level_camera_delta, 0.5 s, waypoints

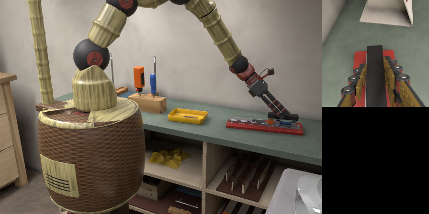R 513 495 1333, 67 71 -24, -33 -1 -94, 32. Base. Camera 1398, -1 33 94, 100 2 0

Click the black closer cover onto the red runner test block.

R501507502500499500469 B500499500
